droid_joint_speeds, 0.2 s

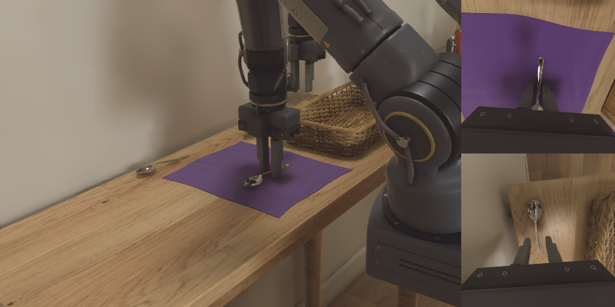R joints 6 54 -15 56 -8 66 79, 614 -356 55, 0 0 -100, -100 1 0, 28. L joints -10 48 15 106 -44 45 -32, 423 49 17, -1 0 -100, -100 1 1, 18. Torso joints 480. Base. Camera -180 867 452, 60 -71 -37, -77 -63 -5

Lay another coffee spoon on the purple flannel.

[0.00, 0.00, 0.00, 0.00, 0.00, 0.00, 0.00, 0.74, 0.06, -0.30, 0.18, -0.12, 0.23, 0.36, -0.26, 0.75, -0.001, 0.000, 0.000, 0.00]
